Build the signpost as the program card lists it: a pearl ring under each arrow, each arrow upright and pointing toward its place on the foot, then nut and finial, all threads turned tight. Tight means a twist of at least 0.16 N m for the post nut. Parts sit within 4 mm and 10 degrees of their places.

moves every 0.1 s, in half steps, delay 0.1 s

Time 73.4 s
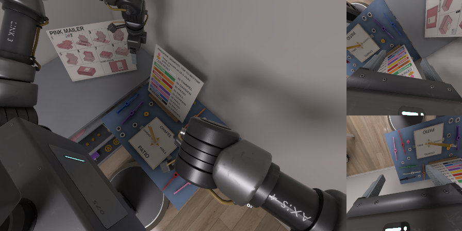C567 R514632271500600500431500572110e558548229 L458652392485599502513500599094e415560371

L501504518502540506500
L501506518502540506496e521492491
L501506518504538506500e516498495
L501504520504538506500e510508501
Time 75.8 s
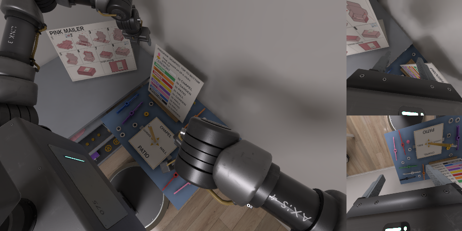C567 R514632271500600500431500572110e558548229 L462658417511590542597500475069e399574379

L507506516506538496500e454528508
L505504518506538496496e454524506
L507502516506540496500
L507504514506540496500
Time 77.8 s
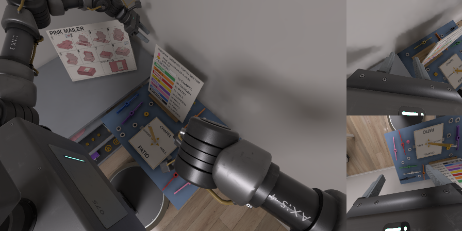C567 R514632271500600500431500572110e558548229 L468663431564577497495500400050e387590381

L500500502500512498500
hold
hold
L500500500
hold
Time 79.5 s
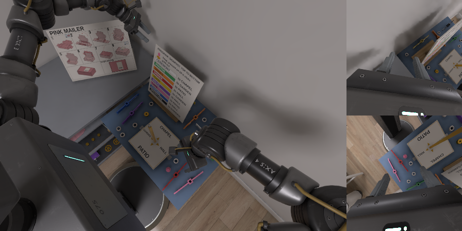C567 R510674274468594490469500595075e569585236 L468663431564577493490500401050e389590382

R489594509495530522494
R489594509499530522500
R491596512499532522493
R491594512499532524500
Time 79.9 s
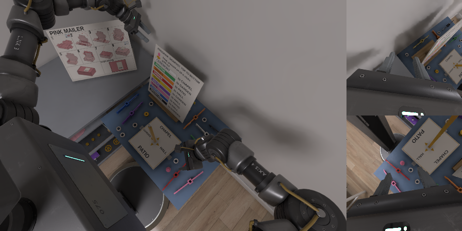C567 R508694276452587496491500600062e572606232 L468663431564577493490500401050e389590382

R491592514501530522494
R489594513503530522500
R491590516505530522494e490586463
R493586514505530520500
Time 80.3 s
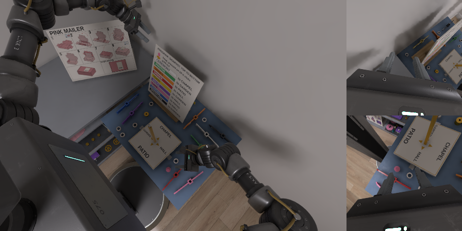C567 R506713279438578508512500599050e571626225 L468663431564577493490500401050e389590382

R493576512505526518500
R496558508503520514500
R498540506501514510500
R498518504
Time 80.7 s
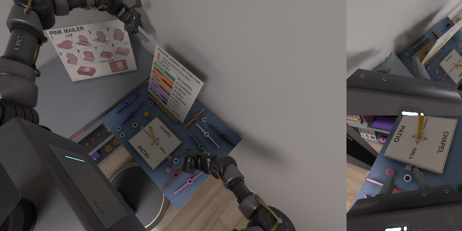C567 R505726281432571518527500596050e567638220 L469663431564577493490500401050e389590382

R498506504502502500497
R500500502502500500497
R500498500500500500500
hold
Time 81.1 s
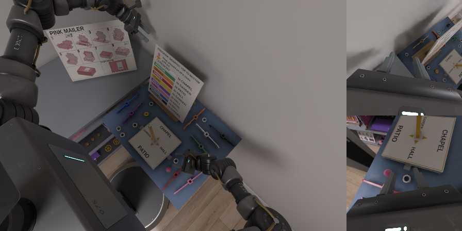C567 R504727281432571520528500596047e567639219 L468663431564577493490500401050e389590382

hold
hold
R500514500
R500530500
R500540498
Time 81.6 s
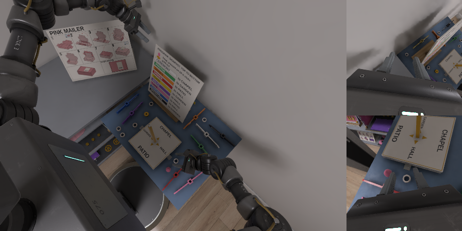C567 R505728281432571519527500596047e566640220 L468663431564577493490500401050e389590382

R500538500
R500536500
R500532500
R500520498
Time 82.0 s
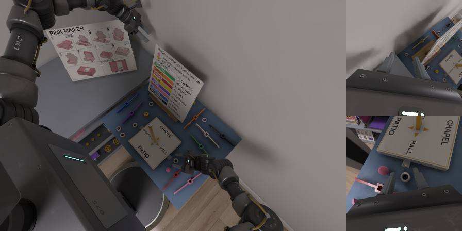C567 R505736281432571519528500596047e563644222 L468663431564577493490500401050e389590382

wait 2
R500500500500500500460
R500500500500500500460
R500500500500500500460
hold
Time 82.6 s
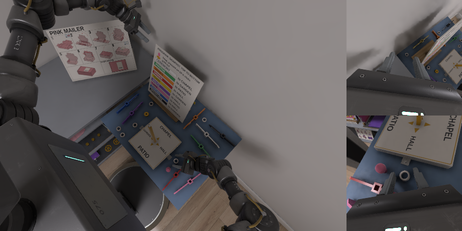C567 R505738281432571519527500596047e563645222 L468663431564577493490500401050e389590382

hold
hold
R500498500500500500461
hold
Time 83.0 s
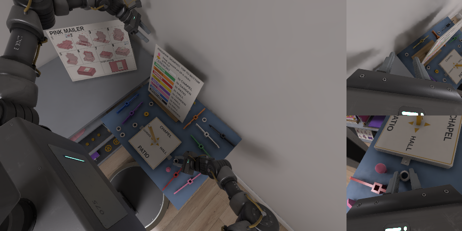C567 R505738281432571519528500596026e563645222 L468663431564577493490500401050e389590382

R500496500
R500482500
R500466500
R498454502
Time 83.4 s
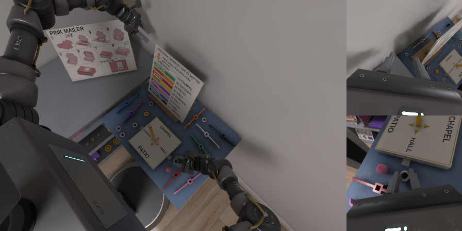C567 R505734282432571520528500596026e564643221 L468663431564577493490500401050e389590382

R494452502500502500500
R489440509500504500500
R483430515500506500500
R477416523500508500500
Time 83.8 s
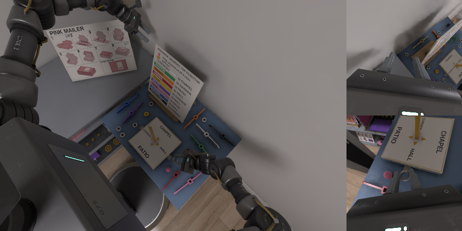C567 R503722283433571521530500595026e568637219 L469663431564577493490500401050e389590382

R469408526500510502500
R466402528500510502500
R468402528500510500500
R468400528500510500500
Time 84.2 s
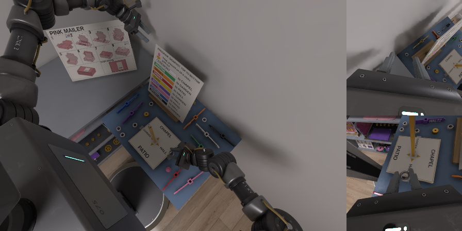C567 R496703289435571526537500593026e571630220 L468663431564577493490500401050e389590382

R468400528500510502500e509450524
R468400528500510502500
R468400530500510500500
R466400528500510500500
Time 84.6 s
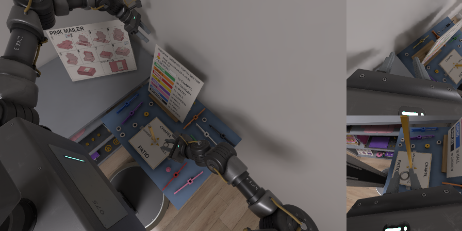C567 R490682295436571531544500590026e572619226 L469663431564577493490500401050e389590382

R468404528500510500500
R471410526500508500500
R475418523500508500500
R479436517502506500500
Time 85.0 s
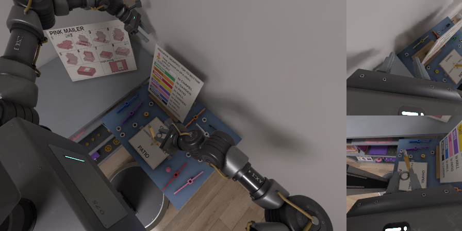C567 R484663300439571535550500587026e571608233 L468663431564577493490500401050e389590382

R485456511502504500500
R494478506500502502500
hold
hold
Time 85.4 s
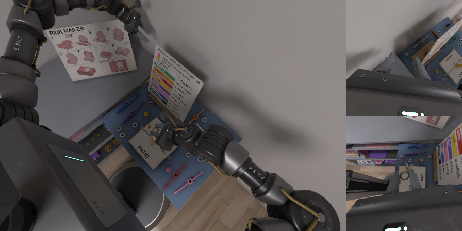C567 R482657301439571536551500586026e570604235 L468663431564577493490500401050e389590382

R500500500
hold
R492500508e493492514
R479500519
R470502528
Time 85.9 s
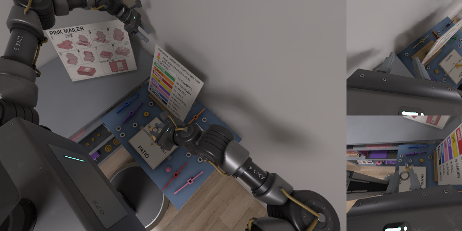C567 R481657303439570536551500586026e569603238 L468663431564577493490500401050e389590382

R464504532
R472508529
R483518515
R496524504
